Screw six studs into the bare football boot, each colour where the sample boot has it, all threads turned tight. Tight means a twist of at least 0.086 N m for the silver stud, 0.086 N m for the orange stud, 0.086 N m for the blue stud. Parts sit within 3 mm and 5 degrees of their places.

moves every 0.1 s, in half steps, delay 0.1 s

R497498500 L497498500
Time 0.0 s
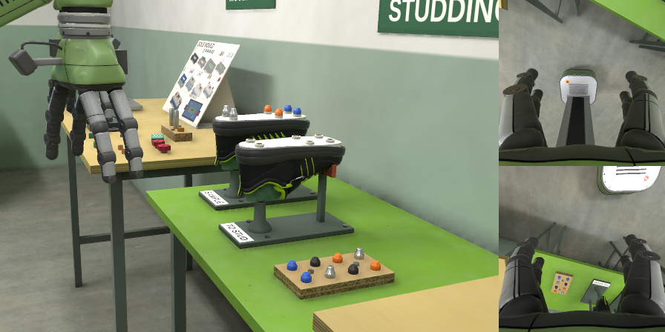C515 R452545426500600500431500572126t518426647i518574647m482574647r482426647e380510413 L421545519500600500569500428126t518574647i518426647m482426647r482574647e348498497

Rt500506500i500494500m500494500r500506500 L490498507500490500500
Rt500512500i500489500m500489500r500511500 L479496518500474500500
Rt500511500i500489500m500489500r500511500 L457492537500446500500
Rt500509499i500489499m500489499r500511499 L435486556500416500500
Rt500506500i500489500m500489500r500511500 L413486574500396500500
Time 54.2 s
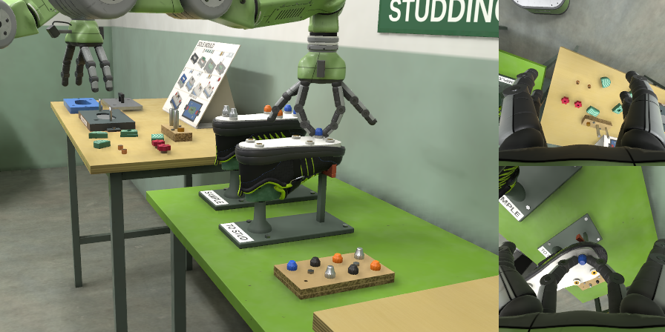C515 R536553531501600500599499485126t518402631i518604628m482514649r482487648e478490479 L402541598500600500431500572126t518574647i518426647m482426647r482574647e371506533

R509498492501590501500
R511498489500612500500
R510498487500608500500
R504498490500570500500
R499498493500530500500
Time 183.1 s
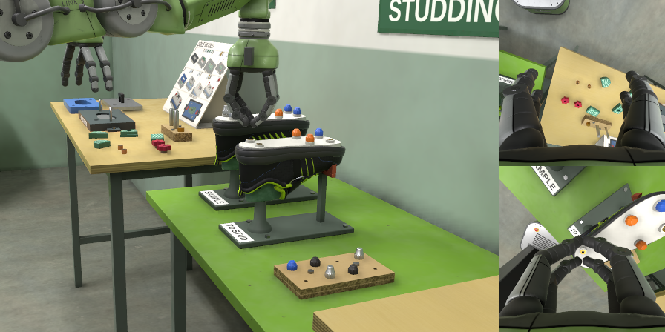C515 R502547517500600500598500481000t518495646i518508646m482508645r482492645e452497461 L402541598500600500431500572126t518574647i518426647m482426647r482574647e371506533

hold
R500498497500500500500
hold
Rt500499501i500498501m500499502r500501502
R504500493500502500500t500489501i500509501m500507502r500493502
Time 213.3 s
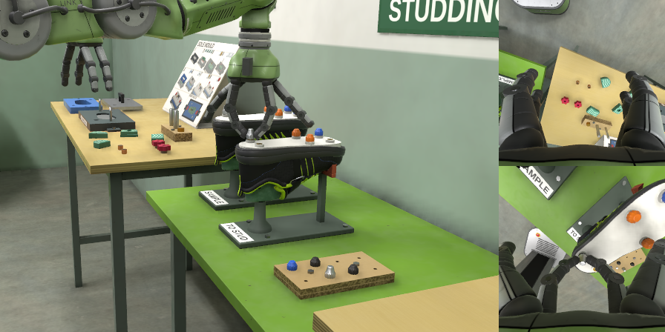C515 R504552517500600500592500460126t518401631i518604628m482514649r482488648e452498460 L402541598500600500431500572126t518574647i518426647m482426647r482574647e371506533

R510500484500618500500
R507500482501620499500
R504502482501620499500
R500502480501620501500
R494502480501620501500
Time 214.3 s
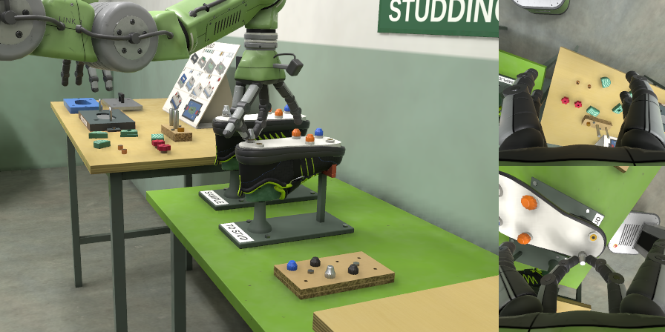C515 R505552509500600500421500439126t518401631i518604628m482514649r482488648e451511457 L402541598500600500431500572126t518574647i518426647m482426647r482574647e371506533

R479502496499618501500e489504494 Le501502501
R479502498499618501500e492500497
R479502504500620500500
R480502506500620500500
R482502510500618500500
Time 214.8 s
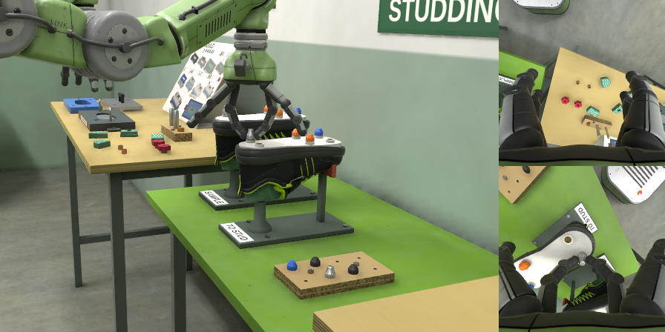C515 R500552508501600500408501539126t518401631i518604628m482513649r482487648e449514456 L402541598500600500431500572126t518574647i518426647m482426647r482574647e371506533

R484502513499620501500
R487502515501620501500
R491502517501620501500
R496502516501618501500
R500502517499618501500
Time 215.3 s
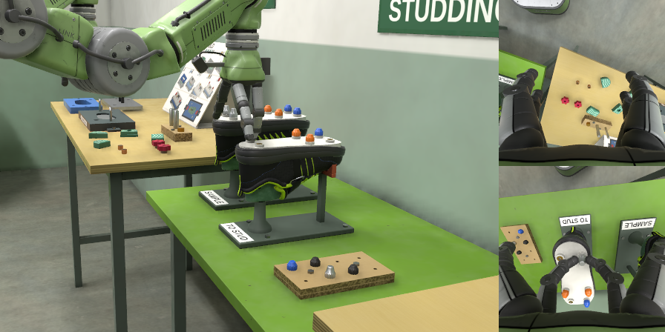C515 R497552512500600500488500599126t518401631i518604628m482513648r482487648e450517459 L402541598500600500431500572126t518574647i518426647m482426647r482574647e371506533

R503500517500618500500
R506502514500620500500
R510502513501620501500
R513502510501620501500
R514502506500618500500
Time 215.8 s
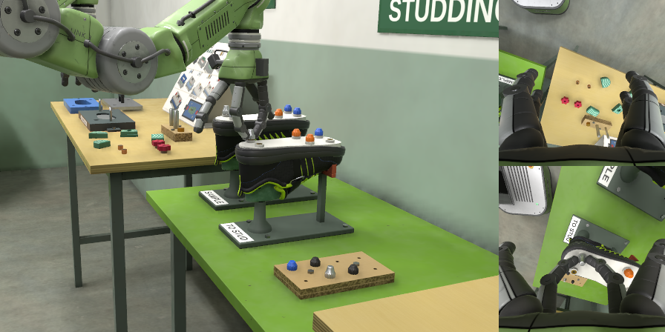C515 R499552516500600500580500560126t518401631i518604628m482513648r482487648e452517462 L402541598500600500431500572126t518574647i518426647m482426647r482574647e371506533

R514502503501614499500
R511500500501596499500
R507500499501570501500
R503502497501538501500
hold
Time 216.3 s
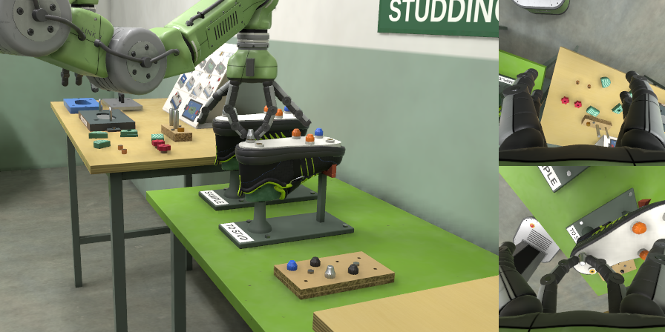C515 R503552517500600500599500483126t518401631i518604628m482514649r482487648e455517464 L402541598500600500431500572126t518574647i518426647m482426647r482574647e371506533

hold
R497502497500500500500
Rm500504500r500494500
Rm500507500r500490500
Rm500509500r500490500
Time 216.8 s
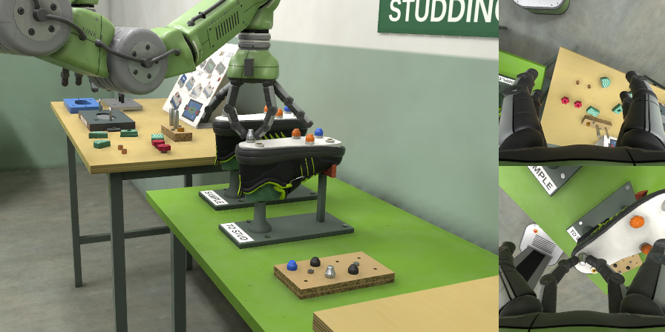C515 R503552517500600500598500480126t518401631i518604628m482516649r482484648e455517464 L402541598500600500431500572126t518574647i518426647m482426647r482574647e371506533

Rm500509500r500492500
R499496499m500502500r500499500
Rm500498499r500502499
Rm500496498r500503499
hold
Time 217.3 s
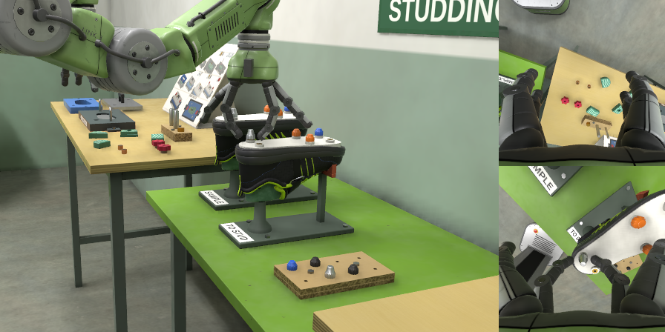C515 R502552517500600500598500480126t518401631i518604628m482520647r482480647e454517464 L402541598500600500431500572126t518574647i518426647m482426647r482574647e371506533

hold
hold
R496498499500478500500
R492498497500450500500
R486500497500418500500
R483498494500396500500
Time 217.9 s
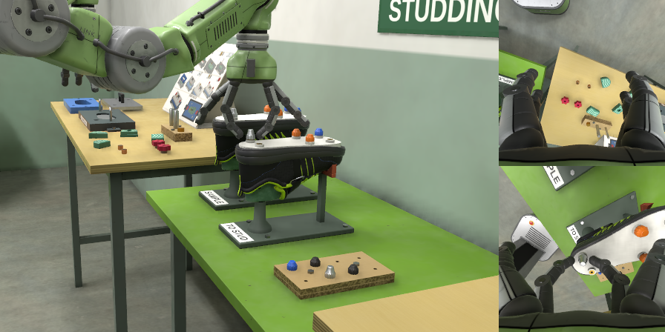C515 R501552517500600500599500512126t518401631i518604628m482519647r482480647e453516463 L402541598500600500431500572126t518574647i518426647m482426647r482574647e371506533

R483498491500384500500
R485498487500382500500
R486500486500382500500
R489500483500382500500
R493500482501382501500
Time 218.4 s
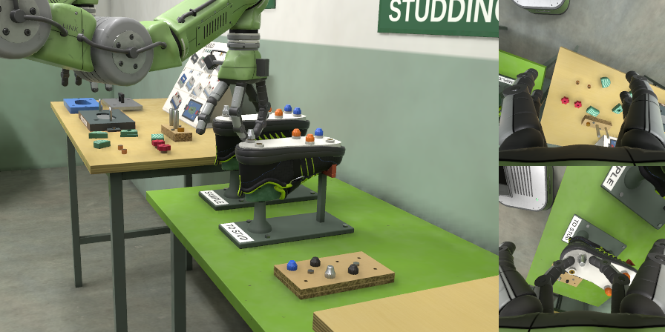C515 R497552515500600500539500592126t518401631i518604628m482519647r482480647e449513459 L402541598500600500431500572126t518574647i518426647m482426647r482574647e371506533

R497498480500382500500
R502498479500382500500
R503498480500382500500
R507500482500382500500
R511500483500382500500
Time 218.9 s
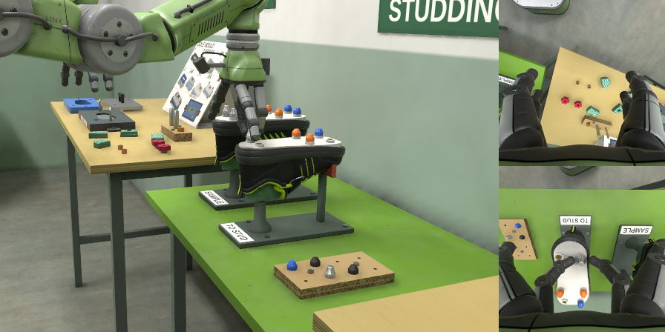C515 R498552510500600500440500580126t518401631i518604628m482519647r482480647e447508455 L402541598500600500431500572126t518574647i518426647m482426647r482574647e371506533

R514498486500382500500
R516498490500382500500
R517498494499382499500
R517498497501380499500
R516498501501380499500e511488509
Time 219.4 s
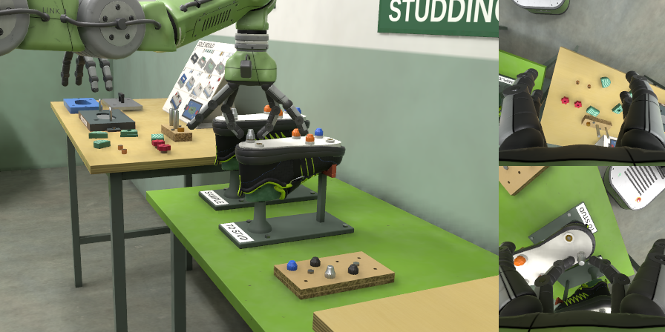C515 R502552508500600500401500487126t518401631i518604628m482519647r482480647e449503454 L402541598500600500431500572126t518574647i518426647m482426647r482574647e371506533

R514498506500382500500e513492510
R514500509500382500500
R511498511501382499500e513490513
R507498513501382499500
R506498514501382499500
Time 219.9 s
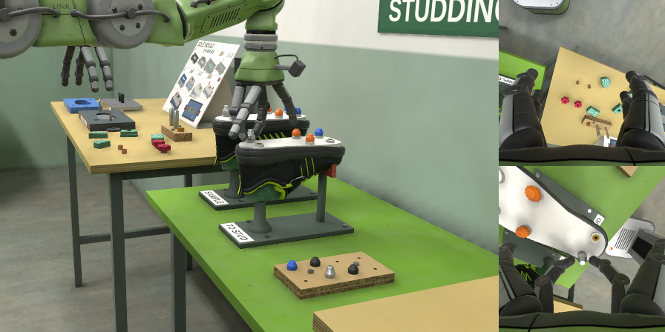C515 R506552511500600500462500407126t518401631i518604628m482519647r482480647e451500457 L402541598500600500431500572126t518574647i518426647m482426647r482574647e371506533

R501498516500382500500e507488513
R497500514500382500500e506494511
R493500516501382499500e503500511
R491498514501382499500e500496508
R489498511500382500500e499500507
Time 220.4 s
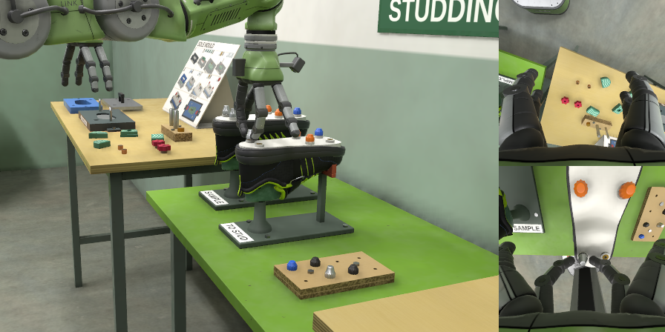C515 R505552516500600500562500422126t518401631i518604628m482519647r482480647e452498460 L402541598500600500431500572126t518574647i518426647m482426647r482574647e371506533

R486496508501386501500e497498506
R484500504501404501500e496496501
R489498503500430500500e496498501
R493500499500462500500e499502501
R497500497500486500500
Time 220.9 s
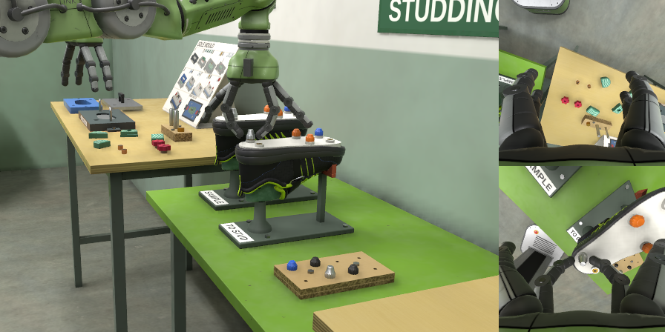C515 R502552517500600500599500483126t518401631i518604628m482519647r482480647e451498460 L402541598500600500431500572126t518574647i518426647m482426647r482574647e371506533

hold
hold
Rm500491500r500509500
Rr500510500
Rm500492500
Rm500491499r500505500
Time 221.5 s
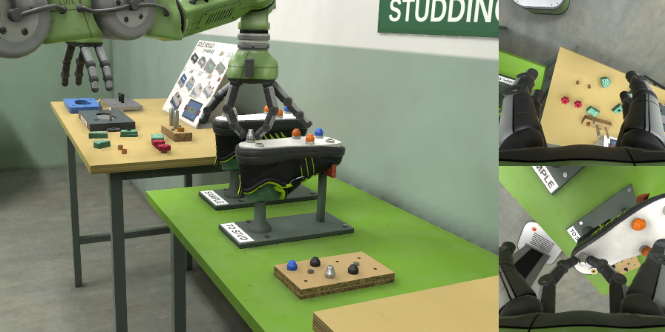C515 R503552517500600500599500484126t518401631i518604628m482515648r482486648e451498460 L402541598500600500431500572126t518574647i518426647m482426647r482574647e371506533

Rm500486497r500508498
Rm500485496r500512497
Rm500483494r500515495
Rm500481492r500518492
Rr500519492
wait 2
R503500497500524500500
R506500494500552500500
R510500493500584500500
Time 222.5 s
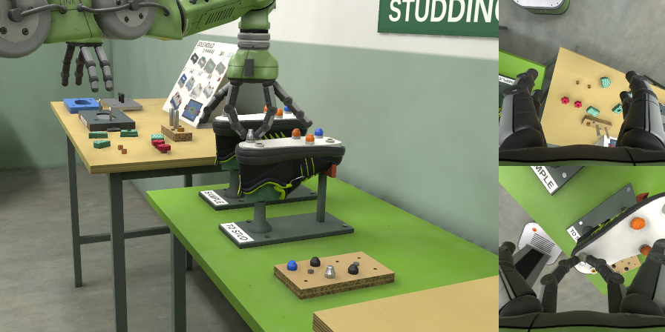C515 R503552517500600499596500474126t518401631i518604628m482514649r482488648e452498460 L402541598500600500431500572126t518574647i518426647m482426647r482574647e371506533

R511500489500606500500
R510500484501618499500
R507500482501622499500
R503500480500622500500
R500500480500622500500
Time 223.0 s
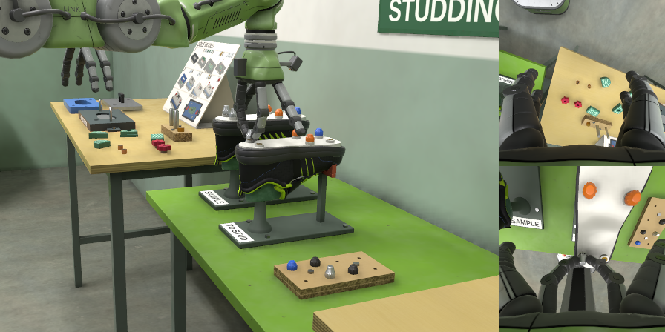C515 R506552514500600500535500406126t518401631i518604628m482514649r482488648e453504459 L402541598500600500431500572126t518574647i518426647m482426647r482574647e371506533

R496502479500622500500
R492500480500622500500
R487500482500622500500
R485502484500620500500
R482502487500620500500
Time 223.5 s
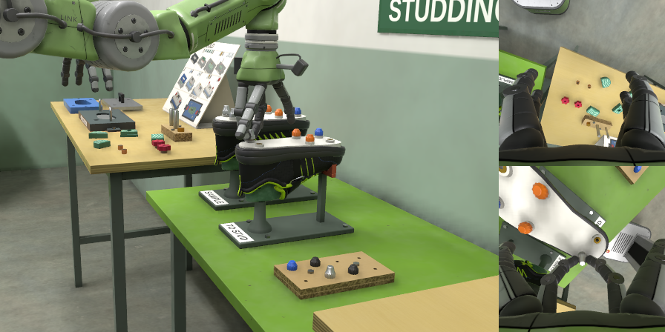C515 R505552510500600500434500425126t518401631i518604628m482513649r482487648e452510457 L402541598500600500431500572126t518574647i518426647m482426647r482574647e371506533

R480500491500622500500e493512496
R479500496499622501500e490500496 Le501502501
R477500500499620501500
R479502504500622500500
R480502508500622500500
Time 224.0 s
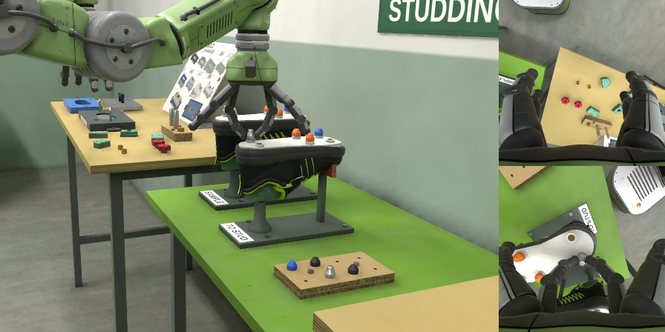C515 R501552508500600500402500521126t518401631i518604628m482513648r482487648e449514456 L402541598500600500431500572126t518574647i518426647m482426647r482574647e371506533

R483500511501622501500
R486500514501620501500
R489500517500620500500
R491500517499620501500
R497500517500622500500m500496498r500505498
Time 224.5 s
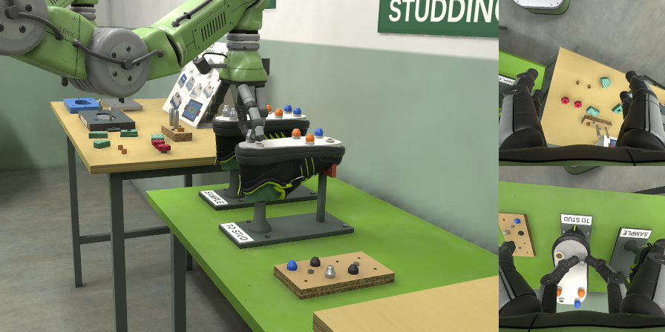C515 R497552511501600500472500596126t518401631i518604628m482513648r482486648e449517458 L402541598500600500431500572126t518574647i518426647m482426647r482574647e371506533

R500500517501622501500m500493496r500508496
R504500516501620501500r500510495
R508500514500620500500m500490495r500513494
R511500511500620500500m500486494r500516493
R513498510501620499500m500483493r500518492
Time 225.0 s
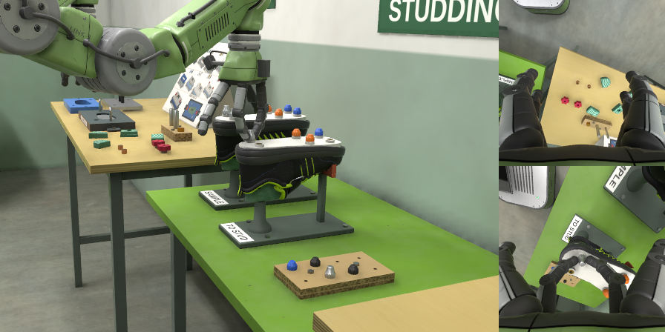C515 R499552516500600499571501571126t518401631i518604628m482514647r482487647e452517462 L402541598500600500431500572126t518574647i518426647m482426647r482574647e371506533

R514498506501620499500
R516498501501618499500
R513498499500598500500
R509498497500570500500m500492499r500505500
R503498497501538499500m500489498r500507499
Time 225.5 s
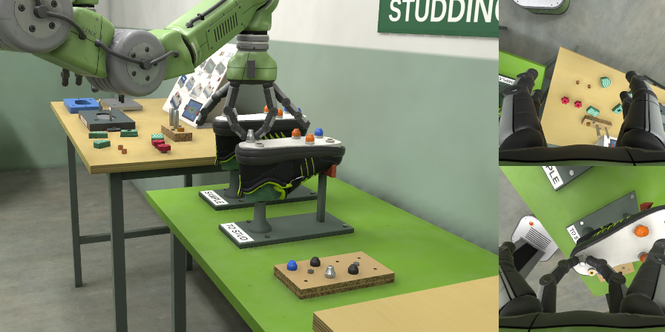C515 R503553517500600499598500482126t518401631i518604628m482514647r482488647e455517464 L402541598500600500431500572126t518574647i518426647m482426647r482574647e371506533

R500498497m500486497r500510499
R499500499500502500500m500484495r500513497
Rm500481492r500515494
Rr500516493
Rm500505500r500494500
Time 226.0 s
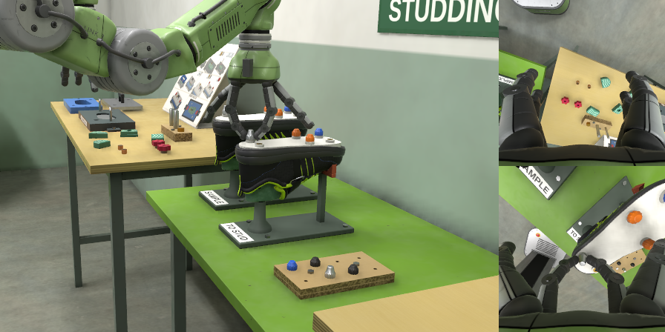C515 R503552517500600500596500471126t518401631i518604628m482514649r482488649e455517464 L402541598500600500431500572126t518574647i518426647m482426647r482574647e371506533

Rm500508501r500489501
Rm500511501r500487501
Rm500507501r500491501
Rm500500499r500500499
Rm500497498r500504498
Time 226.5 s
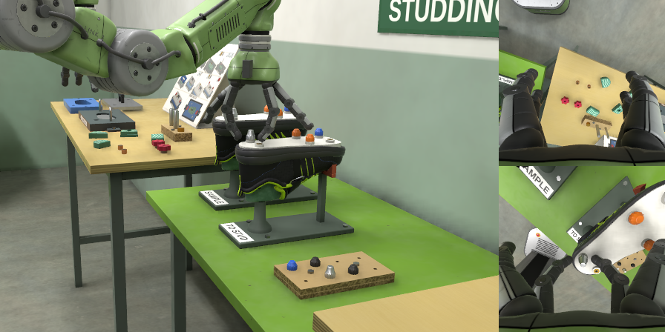C515 R503552517500600500596500472126t518401631i518604628m482521648r482479648e455518464 L402541598500600500431500572126t518574647i518426647m482426647r482574647e371506533

hold
Rm500498498r500502498
Rr500501499
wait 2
R494498497500476500500
R492498497500448500500
R486498497500414500500
R482498496500392500500
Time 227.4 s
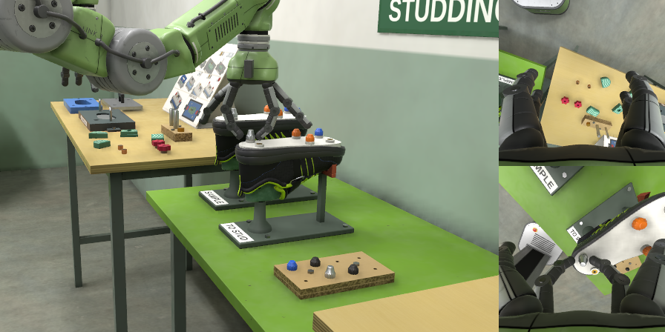C515 R502552517500600500600500496126t518401631i518604628m482519647r482480647e453517463 L402541598500600500431500572126t518574647i518426647m482426647r482574647e371506533

R480498491500380500500
R483498489500376500500
R486498486501376501500
R489498483501376501500
R493500479500376500500
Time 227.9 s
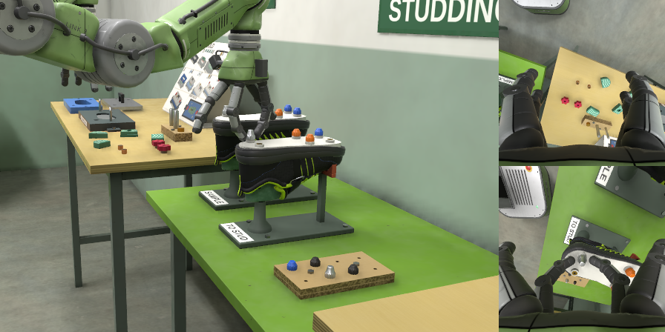C515 R498552515500600500552500586126t518401631i518604628m482519647r482480647e449513459 L402541598500600500431500572126t518574647i518426647m482426647r482574647e371506533

R496500479500376500500
R500500480500378500500
R504498479500378500500
R509498480499376499500
R511498483499376499500
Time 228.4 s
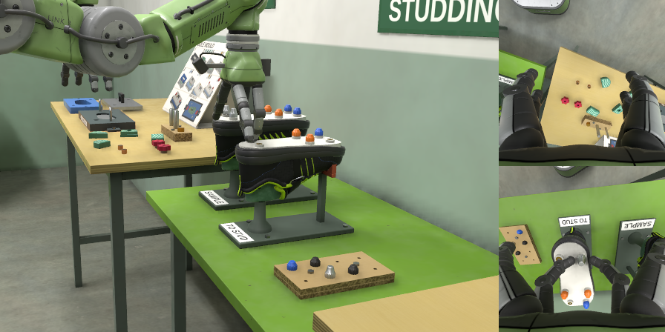C515 R498552510500600500447500585126t518401631i518604628m482519647r482480647e447509455 L402541598500600500431500572126t518574647i518426647m482426647r482574647e371506533

R514500489500376500500
R516500490500380500500
R514498494500402500500
R510498496500428500500
R506498497500460500500
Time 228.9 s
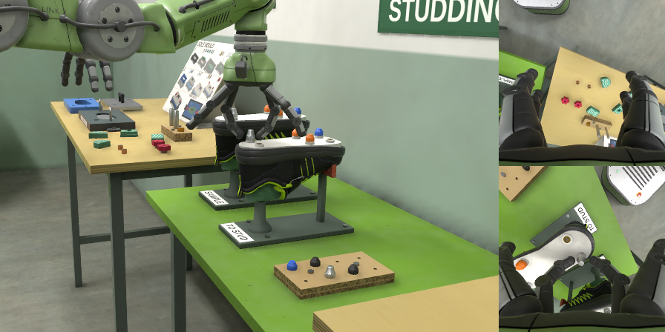C515 R502552508500600500400500503126t518401631i518604628m482519647r482480647e448504454 L402541598500600500431500572126t518574647i518426647m482426647r482574647e371506533

hold
R499498499
hold
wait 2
Rm500490500r500510500
hold
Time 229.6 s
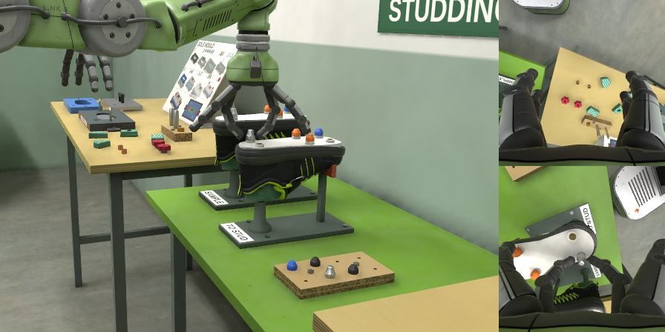C515 R502552508500600500400500491126t518401631i518604628m482519647r482481647e449503454 L402541598500600500431500572126t518574647i518426647m482426647r482574647e371506533

hold
Rm500495499r500509498
Rm500491498r500514496
Rm500488496r500516494
Rm500485495r500517493
Rm500483493r500519492
Rm500482492
Rm500482492
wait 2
R494500497500522500500
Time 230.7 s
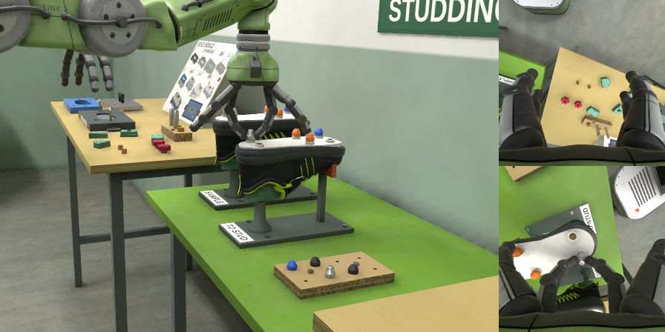C515 R502552508500600500400500491126t518401631i518604628m482513648r482486648e449503454 L402541598500600500431500572126t518574647i518426647m482426647r482574647e371506533

R490500499500548500500
R486500500500576500500
R483500503500598500500
R483500506500610500500
R483500508500612500500
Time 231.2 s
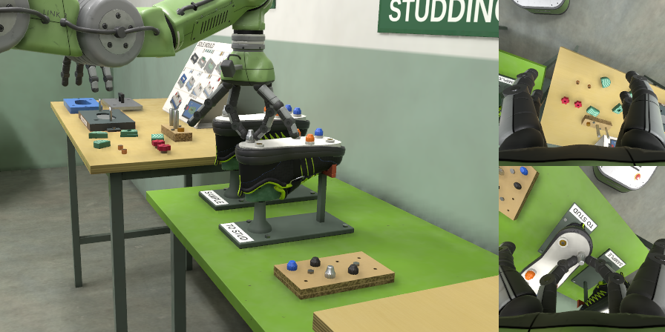C515 R499552509500600500418500557126t518401631i518604628m482512648r482486648e448508455 L402541598500600500431500572126t518574647i518426647m482426647r482574647e371506533

R486500511500612500500
R490500513500612500500
R491498514501612501500e510514516
R496500516501612501500e510506516
R499500516501612501500e510498516
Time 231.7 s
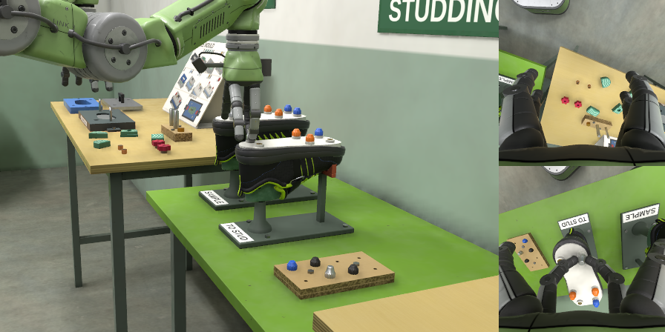C515 R498552513500600500504500600126t518401631i518604628m482512648r482486648e448512458 L402541598500600500431500572126t518574647i518426647m482426647r482574647e371506533

R501498516500612500500e510498516
R504498513500612500500e511498514
R508500511500612500500e511498511
R511498509501612501500e513500510
R516498504501608499500m500496498r500505498
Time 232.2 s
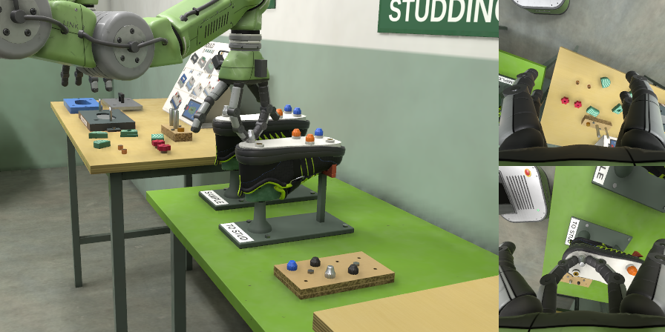C515 R499552517500600500585500552126t518401631i518604628m482513648r482488648e451512461 L402541598500600500431500572126t518574647i518426647m482426647r482574647e371506533

R516500499500592500500m500493497r500507497
R513500493500568500500m500489496r500508496
R509498492500536500500m500485494r500510495
R503498492501514499500m500483493r500511494
Rm500482493r500513494
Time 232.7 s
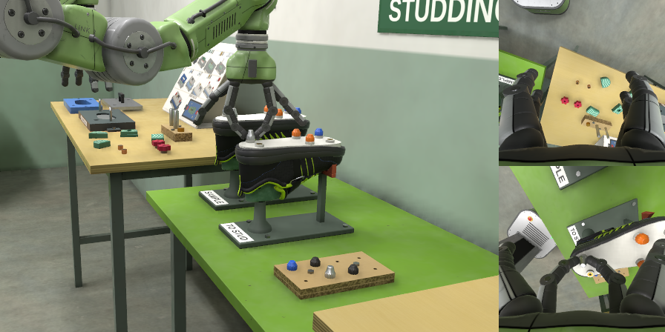C515 R501552518499600500600501504126t518401631i518604628m482514648r482488647e453514463 L402541598500600500431500572126t518574647i518426647m482426647r482574647e371506533

hold
Rm500506500r500493500
Rm500511500r500490500
Rm500510499r500491499
Rm500508499r500492500
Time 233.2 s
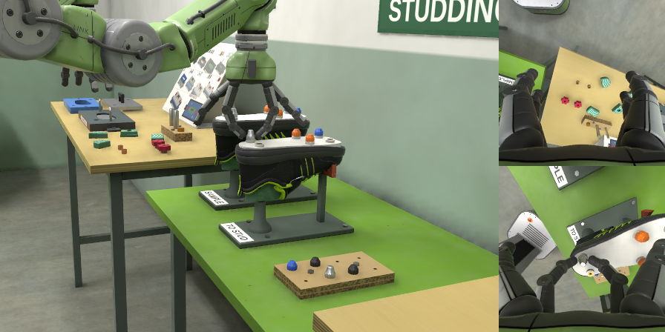C515 R501552517500600501600500504126t518401631i518604628m482522647r482481646e453514462 L402541598500600500431500572126t518574647i518426647m482426647r482574647e371506533

Rm500500499r500498500
Rm500497500r500501501
R500500500m500496500
Rm500497500
hold
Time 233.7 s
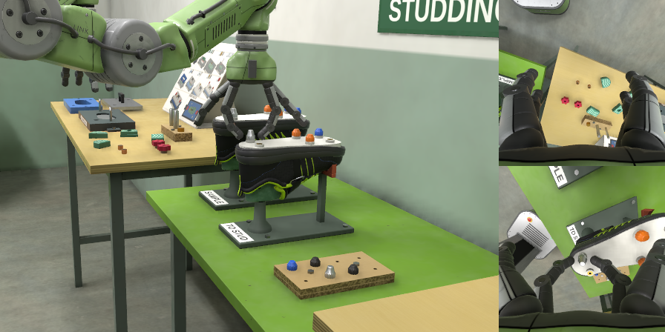C515 R502552517500600500600500504126t518401631i518604628m482520647r482480647e453514462 L402541598500600500431500572126t518574647i518426647m482426647r482574647e371506533

hold
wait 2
R493498496500462500500
R487498496500422500500
R484500493500404500500
R486498491500410500500
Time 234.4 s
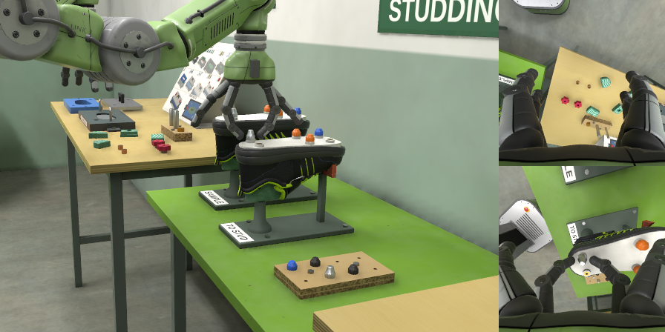C515 R500552517500600500593500538126t518401631i518604628m482520647r482480647e451513461 L402541598500600500431500572126t518574647i518426647m482426647r482574647e371506533

R490498493500442500500
R496498496500476500500
hold
hold
Rm500491500r500508500
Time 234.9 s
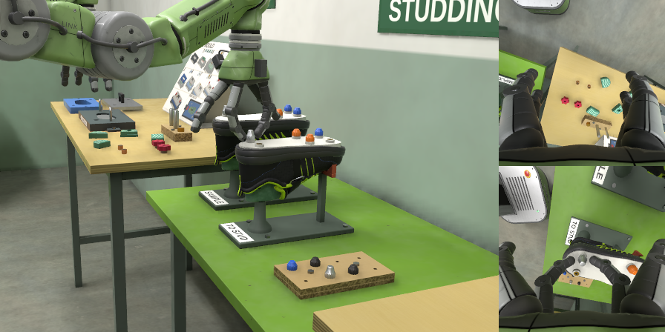C515 R499552516500600500574500567126t518401631i518604628m482520647r482480647e450512460 L402541598500600500431500572126t518574647i518426647m482426647r482574647e371506533

Rm500490500r500510500
hold
Rm500493499r500507499
Rm500489498r500510498
Rm500486496r500514496
Rm500484495r500516494
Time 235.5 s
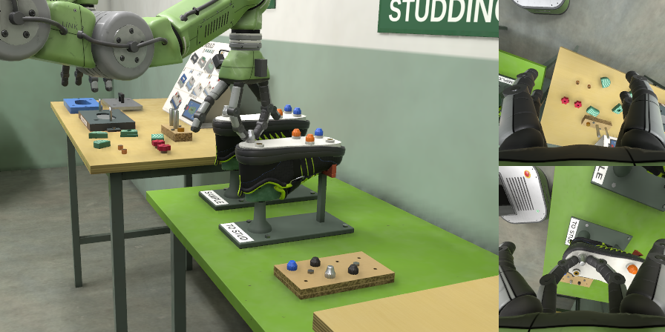C515 R499552516500600500574500567126t518401631i518604628m482513648r482487648e450512460 L402541598500600500431500572126t518574647i518426647m482426647r482574647e371506533

Rm500482493r500518492
Rm500481492r500519492
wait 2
R504502501500538500500
R508502503500576500500e508504509
R511502503500598500500
R513502501500594500500
R507502499500562500500
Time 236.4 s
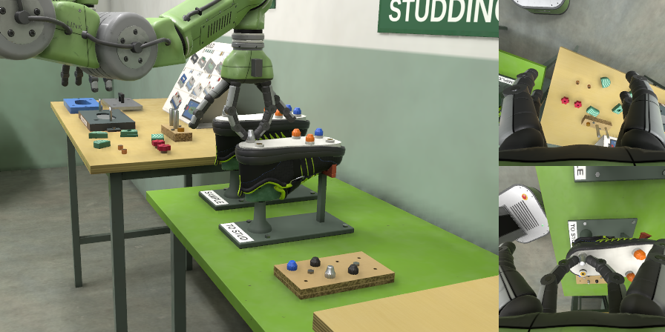C515 R501552518500600500597500522126t518401631i518604628m482514648r482488648e452513462 L402541598500600500431500572126t518574647i518426647m482426647r482574647e371506533

R503502494
hold
Rm500493497r500503498
Rm500500499r500494499
Rm500503499r500491499
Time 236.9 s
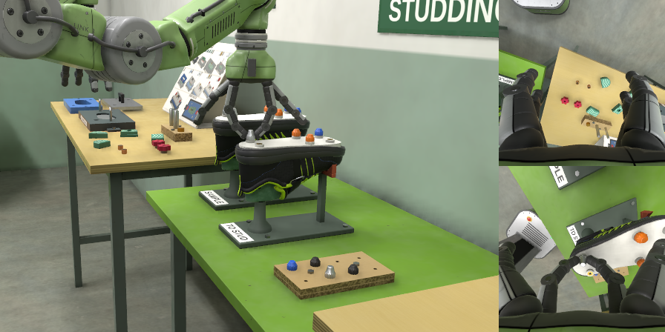C515 R501552518500600500600500504126t518401631i518604628m482515648r482487647e453513463 L402541598500600500431500572126t518574647i518426647m482426647r482574647e371506533

Rm500504499r500491499
Rm500505499r500493500
Rm500503500r500499501
Rm500501500
Rr500502500
